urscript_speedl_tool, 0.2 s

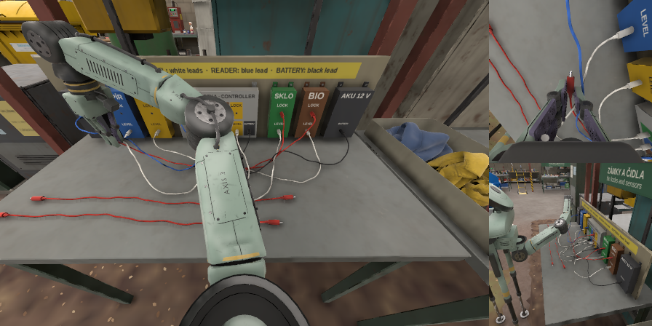R -407 285 431, -6 100 3, 37 -1 93, 11. Base. Head 0 42. Camera 408, 0 67 74, 100 0 0

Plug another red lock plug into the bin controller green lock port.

speedl(in_tool([-0.025, 0.035, -0.156, -0.04, 0.02, 0.68]), a=5)
rq_move(255)
set_base([0.000, 0.000, 0.00])
set_head([0.00, 0.00])
